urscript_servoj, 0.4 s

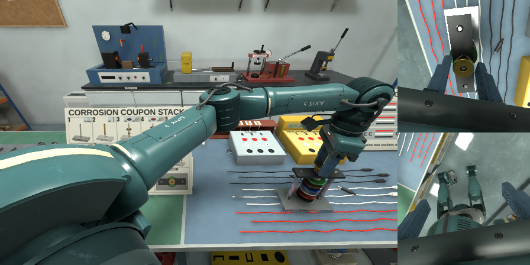R joints 133 29 -82 92 -48 115 -105, 335 -110 449, 0 0 -100, 0 -100 0, 110. L joints 92 8 -84 59 -91 97 165, 562 35 166, -1 0 -100, 91 42 -1, 37. Torso joints 390. Base. Head 44 34. Camera 93 61 497, 60 57 -56, 69 -72 0
servoj([2.3296, 0.5141, -1.4300, 1.6013, -0.8311, 2.0022, -1.8349]) # right
rq_move(0) # right
servoj([1.6078, 0.1399, -1.4585, 1.0240, -1.5945, 1.6990, 2.8853]) # left
rq_move(168) # left
set_torso([0.390])
set_base([0.000, 0.000, 0.0000])
set_head([0.7665, 0.5950])

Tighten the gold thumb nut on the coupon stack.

servoj([1.6085, 0.1391, -1.4603, 1.0225, -1.5938, 1.6991, 2.7645]) # left
rq_move(208) # left
set_base([0.000, 0.000, 0.0001])
